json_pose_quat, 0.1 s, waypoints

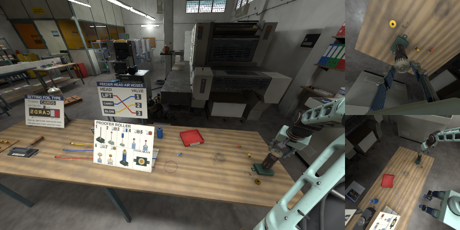R 491 -393 204, 27 -22 -94, 65 76 1, 53. Base. Camera 8 145 730, 82 9 -56, 11 -99 0
{"arm": {"position": [0.491, -0.393, 0.204], "rotation": [0.166, 0.341, 0.924, -0.056], "gripper": 0.053}, "base": [0.000, 0.000, 0.000]}

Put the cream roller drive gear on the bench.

{"arm": {"position": [0.481, -0.394, 0.244], "gripper": 0.044}}
